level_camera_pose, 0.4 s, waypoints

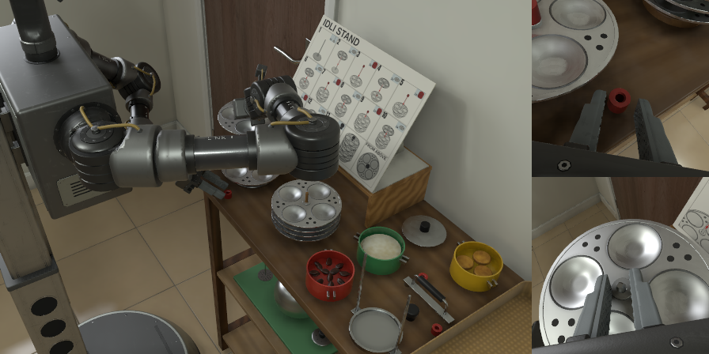R -41 882 1282, -14 65 75, 98 0 19, 19. L -125 1078 1193, 81 57 -13, -16 0 -99, 30. Base. Camera 1962, 0 65 76, 100 0 0
R490720570486565575598500519019 L469770548581557487484500401030 B500500500

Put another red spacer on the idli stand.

R490744570486565575598500519000 L472771548581558487484500401000
